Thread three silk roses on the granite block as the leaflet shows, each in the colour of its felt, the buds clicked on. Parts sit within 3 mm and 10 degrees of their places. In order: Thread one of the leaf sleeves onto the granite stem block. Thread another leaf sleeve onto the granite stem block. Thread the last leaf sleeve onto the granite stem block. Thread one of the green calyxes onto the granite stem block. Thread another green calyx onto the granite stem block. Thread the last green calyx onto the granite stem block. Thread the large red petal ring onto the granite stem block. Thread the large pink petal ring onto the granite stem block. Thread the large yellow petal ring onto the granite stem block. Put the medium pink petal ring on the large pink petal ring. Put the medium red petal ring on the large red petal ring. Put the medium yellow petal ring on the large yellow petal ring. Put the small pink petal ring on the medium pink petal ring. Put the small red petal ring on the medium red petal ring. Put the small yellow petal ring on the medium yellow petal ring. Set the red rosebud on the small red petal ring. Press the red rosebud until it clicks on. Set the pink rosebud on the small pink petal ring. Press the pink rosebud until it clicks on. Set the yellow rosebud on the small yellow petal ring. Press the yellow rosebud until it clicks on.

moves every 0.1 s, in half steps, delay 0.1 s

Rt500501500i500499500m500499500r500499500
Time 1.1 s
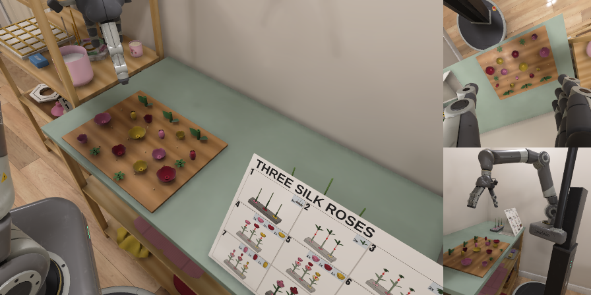C548 R436604421500600500457500590152t500408676i530590678m500590678r470590678e438517324

R503504500500510500500t500509500i500491500m500491500r500491500
R508510499499524502500t500512500i500488500m500488500r500488500
R513516500499532504500t500511499i500489499m500489499r500489499
R513518500499536504500t500508499i500490499m500490499r500490499
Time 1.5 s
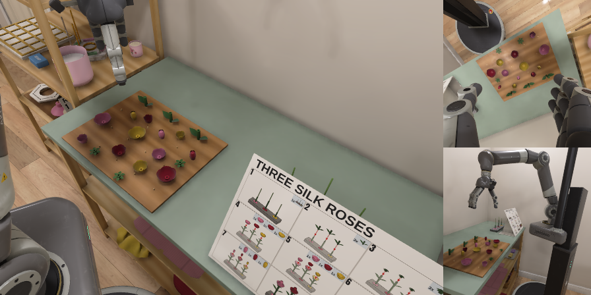C548 R438605421500600500468500595139t500417677i530580679m500580679r470580679e438517324

R513516500500536503500t500507500i500489500m500489500r500489500
R513514500502536504500t500506500i500488500m500488500r500488500
R511514499502536504500t500507500i500488500m500488500r500488500
R513514500500534503500t500507499i500488500m500488500r500488500
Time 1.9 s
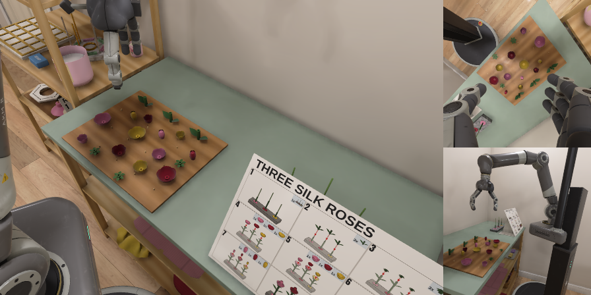C548 R440609421496600500496499600118t500425676i530566678m500566678r470566678e439517325

R513516500500534503500t500508499i500488500m500488500r500488500
R513516500502534504500t500509499i500488500m500488500r500488500
R511516499502534504500t500510500i500488500m500488500r500488500
R511514499502536504500t500510500i500488500m500488500r500488500
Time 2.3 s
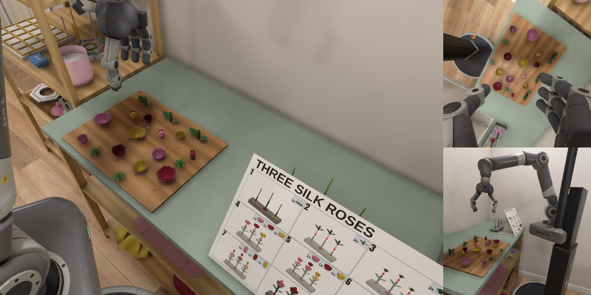C548 R443613421494600502523499597095t500434676i530552678m500552678r470552678e440517325

R510516501503536503500t500511500i500488500m500488500r500488500
R513516500503534503500t500511500i500488500m500488500r500488500
R511516499503534503500t500511500i500488500m500488500r500488500
R511516499503536503500t500512500i500488500m500488500r500488500
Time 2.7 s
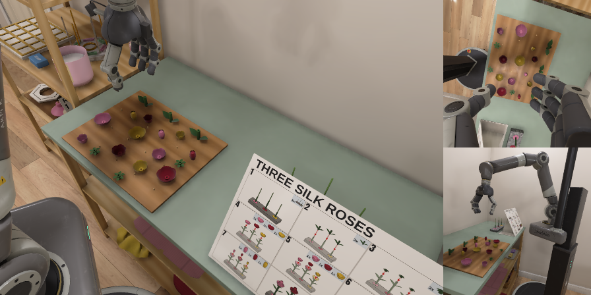C548 R446616421493600506549499587069t500446676i530538678m500538678r470538678e440517324

R511516499503536503500t500512500i500495500m500495500r500495500
R511514499503534503500t500512500i500495500m500495500r500495500
R511516499502534501500t500512500i500497500m500497500r500497500
R511516499502534501500t500512500
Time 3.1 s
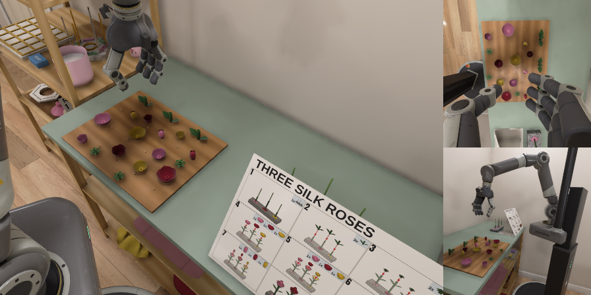C548 R448620421493599510571498571048t500459676i530530678m500530678r470530678e439517323

R510516501503534503500t500504499i500497499m500497499r500497499
R510516501504536501500t500515496i500491498m500491498r500491498
R510516498504536501500t500502500i500499500m500499500r500499500
R510516498504534501500t500513497i500495499m500495499r500495499
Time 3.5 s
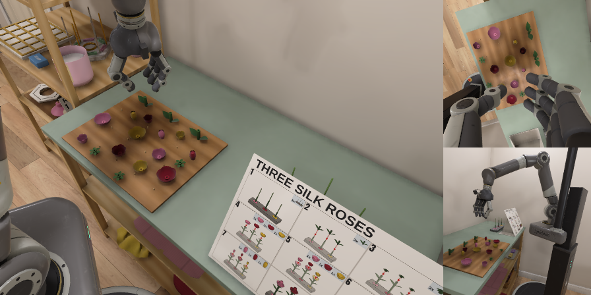C548 R450624422495599514588498548030t500470674i530524677m500524677r470524677e439517323

R511516499504534501500t500499502i500504501m500504501r500504501
R508516499503536500500i500504501m500504501r500504501
R507516501503536500500
R508516499503536500500
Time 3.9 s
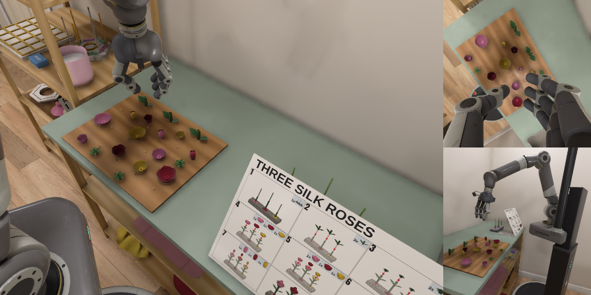C548 R453627422498598517597498523031t500472675i530526678m500526678r470526678e437516322

R508518499503534500500
R508516499504534498500t500499500
R508518499504536498500
R508518499504536498500
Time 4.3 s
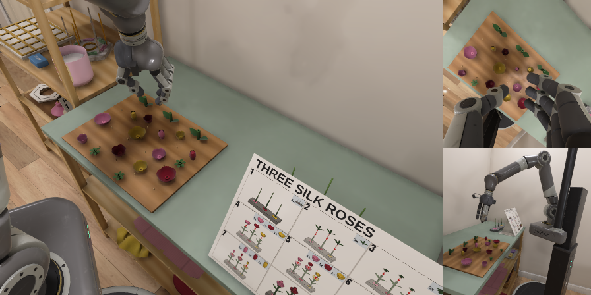C548 R454631422504598520600497495033t500471676i530527678m500527678r470527678e436516323

R507518501504534498500
R506518499504534498500
R503518500504536498500
R503518500504536498500
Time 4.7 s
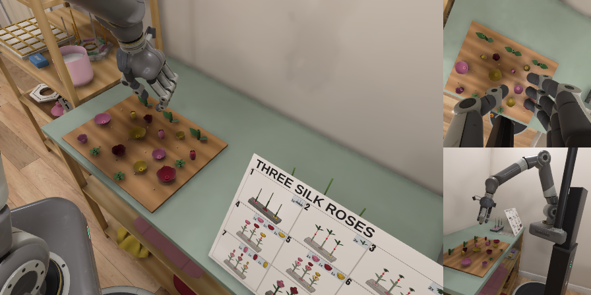C548 R456636422510597521595497468033t500471676i530527678m500527678r470527678e434516324

R503512500501526498500
hold
R500500500
hold
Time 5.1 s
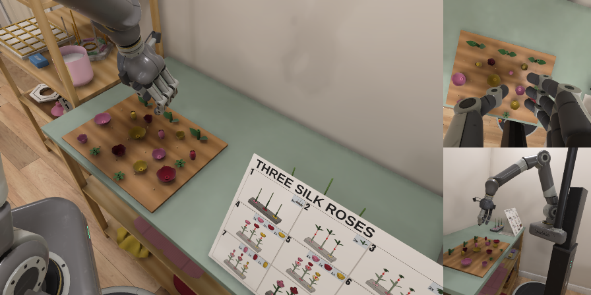C548 R457638422514597520589497454033t500471676i530527678m500527678r470527678e433517326

hold
R495506512500502500500
R488512529500504500500
R479520550498506499500
R470526567497506500500
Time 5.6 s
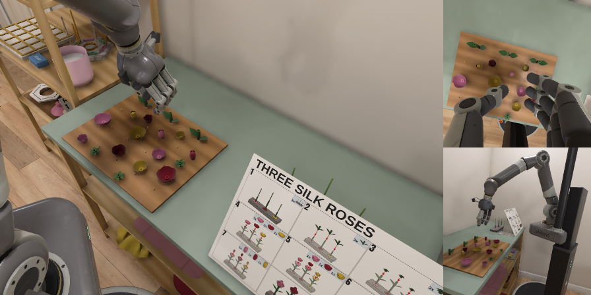C548 R455639425514597520588497453033t500471676i530527678m500527678r470527678e433518329

R467532577497508500500
R466534581500510500500
R463536581500508500500
R465536580499508502500
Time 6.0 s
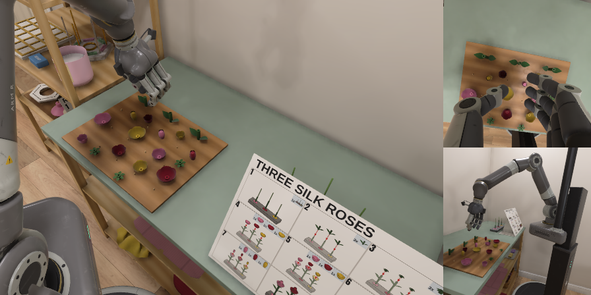C548 R448646441515597516585496447033t500471676i530527678m500527678r470527678e431527345

R466540581499510502500
R467542580500510500500
R467544574500508500500
R470546567500508500500
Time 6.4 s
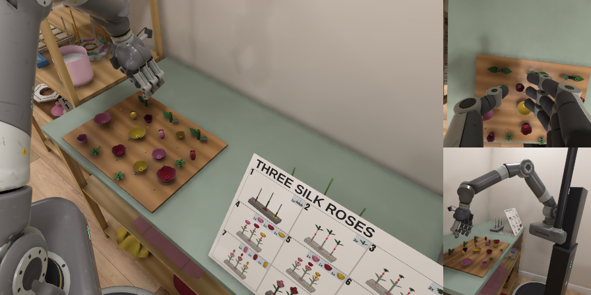C548 R441655459516598513581495441033t500471676i530527678m500527678r470527678e427542362

R480544551500506500500
R486540533500504500500
R493526515
R499510504
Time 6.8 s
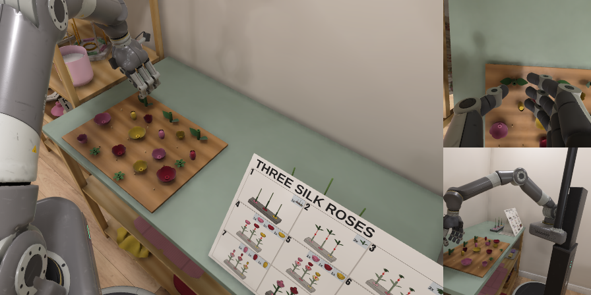C548 R435665471516598511578494437034t500471676i530527678m500527678r470527678e424556373

hold
hold
R498502499t500501500i500499500m500499500r500499500
R500520500500502500500t500509500i500491500m500491500r500491500
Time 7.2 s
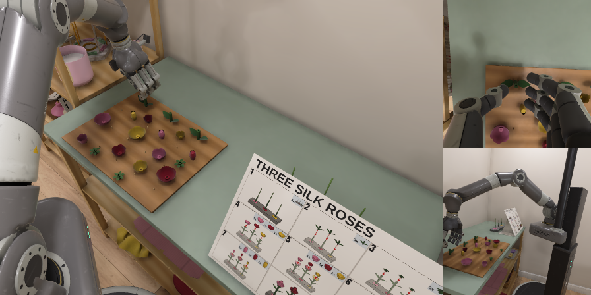C548 R435666471516598511578494437034t500471676i530527678m500527678r470527678e424557374

R502536501t500512500i500488500m500488500r500488500
R502540501t500512500i500488500m500488500r500488500
R502534501t500502499i500499499m500499499r500499499
R501524498t500504498i500498499m500498499r500498499
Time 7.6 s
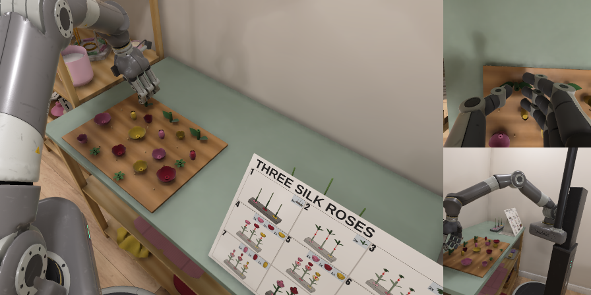C548 R435673472517598511577494437014t500480676i530517678m500517678r470517678e424560375

R501516498t500501500i500499500m500499500r500499500
Rt500504499i500497500m500497500r500497500
R500502500i500497500m500497500r500497500
hold
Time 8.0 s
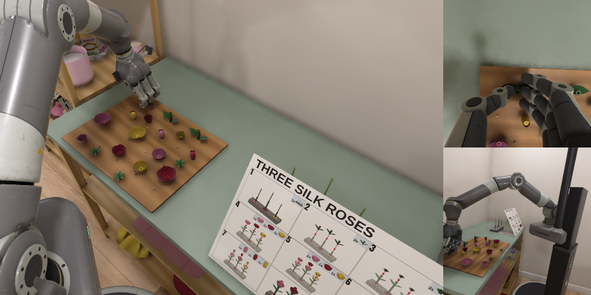C548 R435677471517598511577494437010t500482675i530516678m500516678r470516678e424562376

hold
hold
hold
hold
R501488498
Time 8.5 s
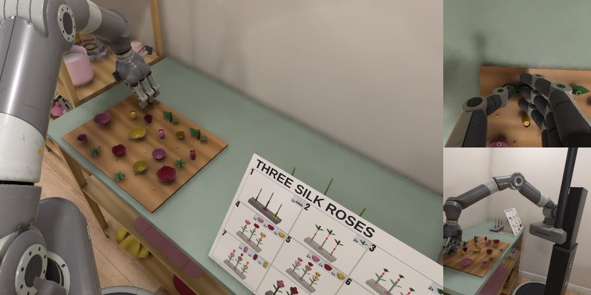C548 R435677472517598511577494437009t500483675i530514678m500516678r470514678e424562377

R501474498
R500462500
R503454497
R521446481
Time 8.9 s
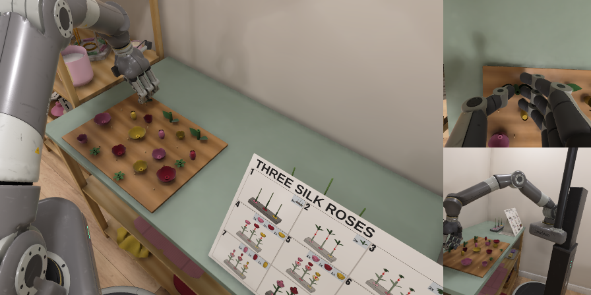C548 R435670472517598511577494437009t500483675i530514678m500516678r470514678e424560375

R542446462e530446465
R558452449e536442457
R567460441t500502500
R570466438m500497499
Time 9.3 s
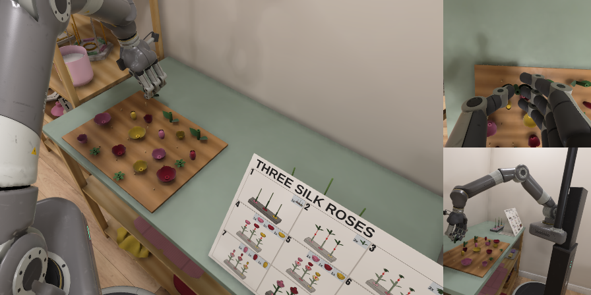C548 R446659463517598512577494437009t500483675i530514678m500516678r470514678e429549368

R571470437
R574472437
R574474437t500502499
R572476435
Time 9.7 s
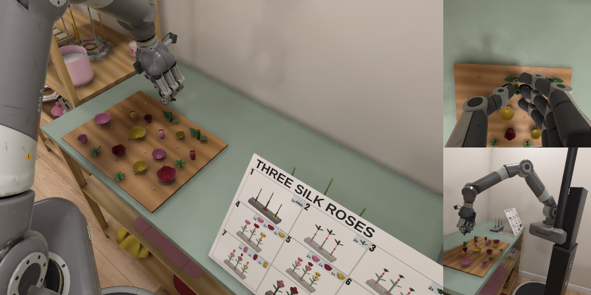C548 R462653449516598512577495437009t500483675i530514678m500516678r470513678e435538357

R572476435500498500500
R572476435m500496499
R572476435
R574478437
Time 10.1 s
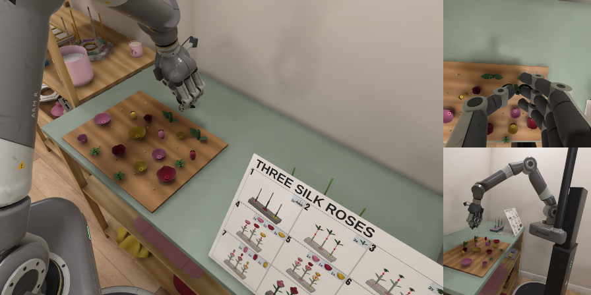C548 R478647435516598512578495438009t500484675i530514678m500516678r470513678e441530346

R574480437
R572480435
R572480435
R575482435
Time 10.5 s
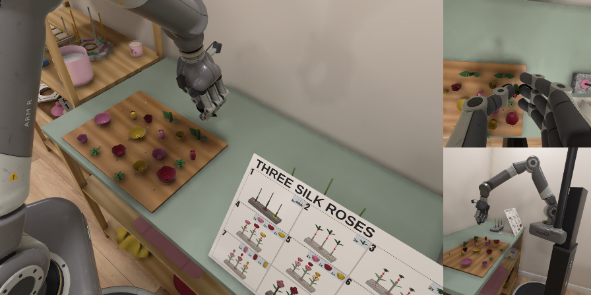C548 R494643420516598512578495438009t500483675i530514678m500515678r470514678e446525337

R575482435
R574482437
R572484435
R574484434
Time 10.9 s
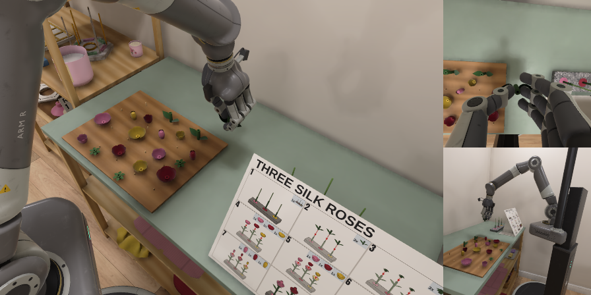C548 R511639406516598512578495438009t500483675i530514678m500515678r470514678e450522329

R574484434
R572486435
R575488435
R575488435
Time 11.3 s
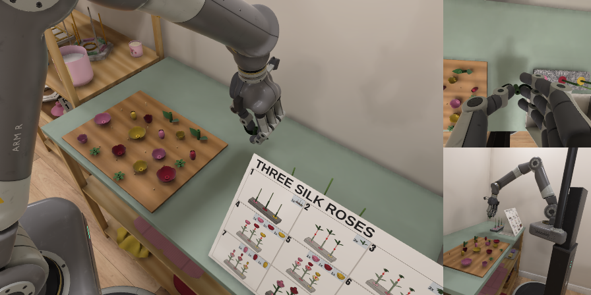C548 R528636392516598512578495438009t500483675i530514678m500515678r470513678e454521323

R575490435
R571494437
R564500442
R550510456
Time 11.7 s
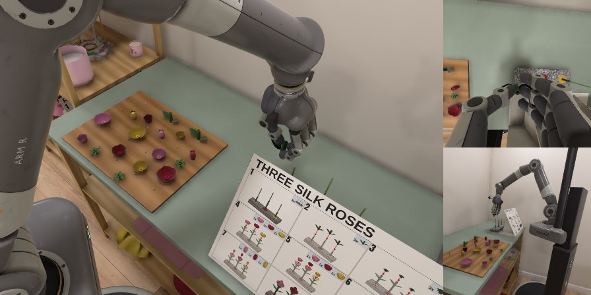C548 R544634377516598512578495437009t500483675i530514678m500515678r470514678e460522318

R534516471e526508491
R516510487
hold
hold
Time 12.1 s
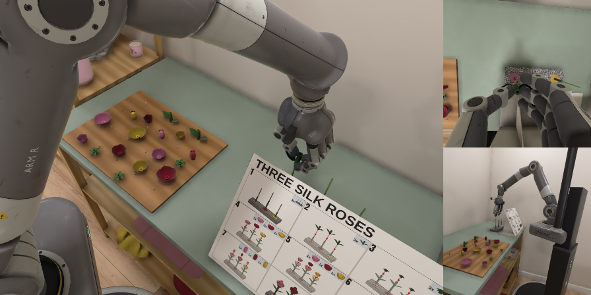C548 R551636372516598512578495437009t500483675i530514678m500515678r470514678e466523316

hold
R500506497
R500514497
R500518497
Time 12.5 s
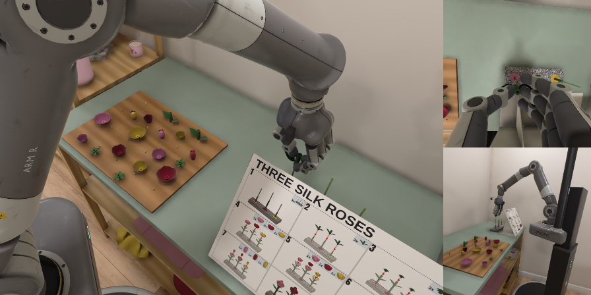C548 R550637372516598512578494437009t500483675i530514678m500515678r470514678e465523316

R498518499
R500510500
R500504500500498500500
hold
